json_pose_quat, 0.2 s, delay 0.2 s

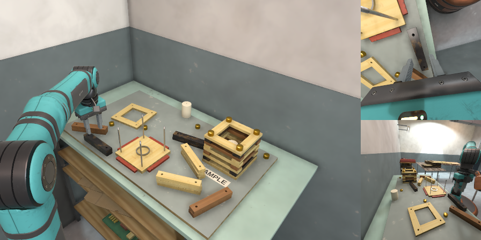R 424 447 119, -1 0 -100, -100 -4 1, 42. Base. Camera 43 -439 789, 58 59 -57, 73 -69 2
{"arm": {"position": [0.424, 0.447, 0.119], "rotation": [0.002, 0.722, -0.692, -0.002], "gripper": 0.042}, "base": [0.000, 0.000, 0.000]}

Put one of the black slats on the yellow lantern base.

{"arm": {"position": [0.430, 0.444, 0.096], "rotation": [0.001, 0.743, -0.670, 0.002]}}
